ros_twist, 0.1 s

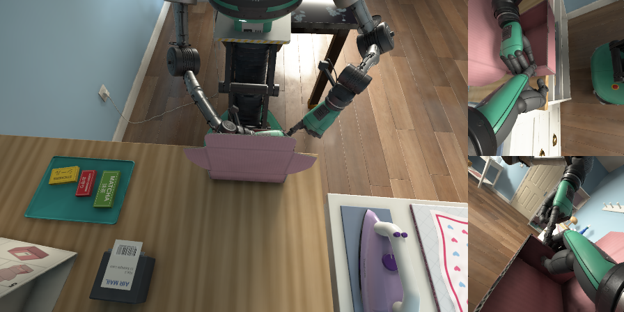R 448 132 851, -6 46 -88, -11 88 47, 6, tips 15 45 121, 21 68 124, 3 64 125, -12 66 121, -27 86 110. L 379 233 883, -16 25 -96, -51 81 30, 0, tips 32 -83 86, 28 -148 91, 5 -40 64, -10 -38 59, -21 -38 54. Base. Camera 861 27 1551, -47 -6 -88, -10 99 -2

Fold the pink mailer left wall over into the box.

right_twist: {linear: {x: 0.000, y: 0.000, z: 0.000}, angular: {x: 0.00, y: 0.00, z: 0.00}}
right_gripper: {position: 0.000}
right_thumb: {thumb_x: 0.000, thumb_y: 0.000, thumb_z: 0.000}
right_index: {index_x: 0.000, index_y: 0.000, index_z: 0.000}
right_middle: {middle_x: 0.000, middle_y: 0.000, middle_z: 0.000}
right_ring: {ring_x: 0.000, ring_y: 0.000, ring_z: 0.000}
right_little: {little_x: 0.000, little_y: 0.000, little_z: 0.000}
left_twist: {linear: {x: -0.001, y: 0.001, z: -0.013}, angular: {x: 0.00, y: 0.00, z: 0.00}}
left_gripper: {position: 0.000}
left_thumb: {thumb_x: 0.000, thumb_y: 0.000, thumb_z: 0.000}
left_index: {index_x: 0.000, index_y: 0.000, index_z: 0.000}
left_middle: {middle_x: 0.000, middle_y: 0.000, middle_z: 0.000}
left_ring: {ring_x: 0.000, ring_y: 0.000, ring_z: 0.000}
left_little: {little_x: 0.000, little_y: 0.000, little_z: 0.000}
cmd_vel: {linear: {x: 0.000, y: 0.000}, angular: {z: 0.00}}
